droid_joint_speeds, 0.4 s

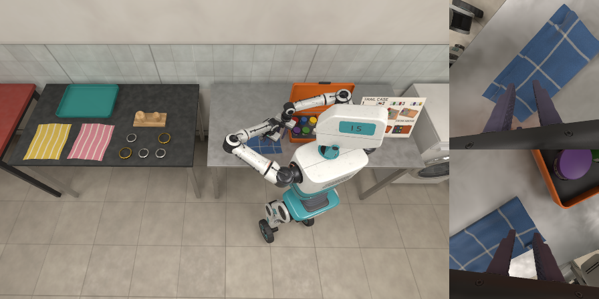R joints 99 13 -107 91 106 -72 -48, 420 2 100, -10 8 -99, -85 -53 5, 32. L joints 99 37 -107 118 86 -71 23, 404 112 100, 10 -7 -99, 85 53 5, 32. Torso joints 388. Base. Camera -288 673 1530, 45 -17 -87, -36 -93 -1

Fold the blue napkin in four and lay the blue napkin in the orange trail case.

[-0.12, 0.00, 0.12, -0.27, 0.04, -0.18, -0.98, 0.67, -0.05, -0.31, 0.08, 0.02, -0.16, -0.05, 1.11, 0.68, 0.000, 0.000, 0.000, 0.000]
